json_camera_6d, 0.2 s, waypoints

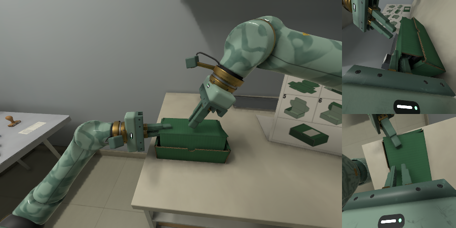R 64 21 329, -42 72 55, 11 -56 82, 14. L -12 48 361, 97 -5 24, -3 95 31, 6. Base. Head 6 34. Camera 1166, 0 -83 -56
{"right": {"position": [0.064, 0.021, 0.329], "rotation": [-0.902, -0.405, -0.151, 0.112, -0.557, 0.823], "gripper": 0.014}, "left": {"position": [-0.012, 0.048, 0.361], "rotation": [0.239, 0.312, -0.919, -0.029, 0.949, 0.315], "gripper": 0.006}, "base": [0.000, 0.000, 0.000], "head": [0.106, 0.592]}

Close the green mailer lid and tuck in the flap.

{"right": {"position": [0.066, 0.024, 0.334], "rotation": [-0.899, -0.409, -0.155, 0.114, -0.561, 0.820], "gripper": 0.014}, "left": {"position": [-0.012, 0.047, 0.361], "rotation": [0.238, 0.310, -0.920, -0.025, 0.949, 0.314], "gripper": 0.000}, "base": [0.000, 0.000, 0.000], "head": [0.111, 0.602]}
